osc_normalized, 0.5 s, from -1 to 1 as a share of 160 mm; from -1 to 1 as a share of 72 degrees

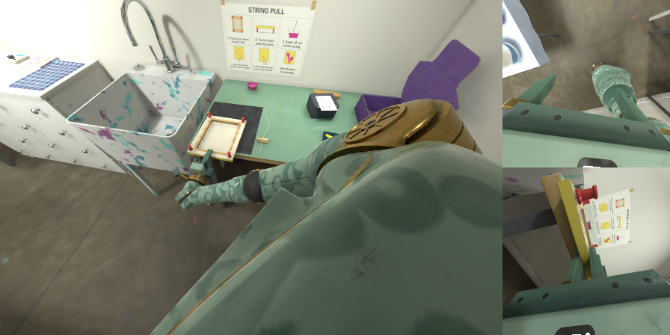R 541 -284 8, 47 -88 0, 0 0 100, 13. L 326 378 226, 0 0 -100, 0 -100 0, 110. Base. Head -49 55. Camera 107 -54 563, 38 -43 -82, -75 -66 0

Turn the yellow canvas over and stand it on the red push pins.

[-0.001, 0.000, 0.060, 0.000, 0.000, 0.000, 1.00, 0.000, 0.000, 0.000, 0.000, 0.000, 0.000, -1.00, 0.000, 0.000, 0.000, 0.000, 0.000]
